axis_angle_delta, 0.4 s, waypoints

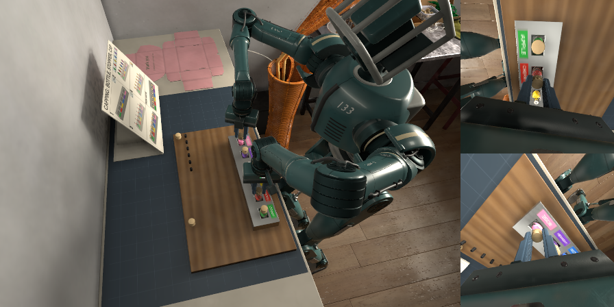R 348 -153 88, 0 0 -100, -88 47 0, 21. L 349 94 88, 0 0 -100, 98 -20 0, 21. Base. Camera 551 572 914, -14 -61 -78, -98 22 0

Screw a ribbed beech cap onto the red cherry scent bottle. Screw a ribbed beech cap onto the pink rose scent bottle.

right position: 0.0 0.0 -0.8; rotation: 0.00 0.00 -1.00 36.2; gripper: 0.0
left position: 0.0 0.0 -0.8; rotation: 0.00 0.00 -1.00 36.2; gripper: 0.0
base: -0.1 0.0 0.0
